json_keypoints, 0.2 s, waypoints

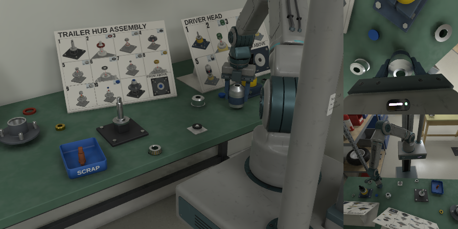R 513 -337 45, 1 1 -100, -83 -56 -1, 58. Camera -346 613 648, 70 -53 -47, -61 -79 -2
{"arm": {"points": [512.2, -337.5, 165.3, 545.3, -315.3, 45.7, 480.8, -358.3, 45.0]}}

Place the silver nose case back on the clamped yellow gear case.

{"arm": {"points": [513.9, -340.1, 210.2, 542.4, -320.3, 90.5, 486.6, -358.3, 89.9]}}
